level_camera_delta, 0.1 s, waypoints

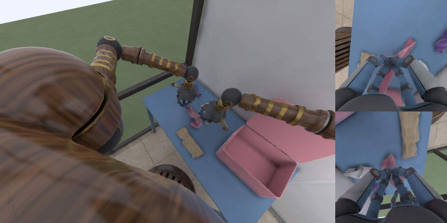R 243 684 367, -11 98 15, -88 -16 44, 4, tips 0 -10 180, 13 3 179, 2 13 180, -12 -1 182. L 125 725 514, 0 100 0, -21 0 98, 11, tips 0 11 179, 13 -4 179, 0 -20 175, -15 -2 179. Base. Head 35 58. Camera 1684, 0 85 53, 100 0 0

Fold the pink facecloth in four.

R493489499501502501496t500511494i487497493m499485492r516501491 L493491506500505500489t500492496i487504493m500502499r512502494 B500500500 E499500
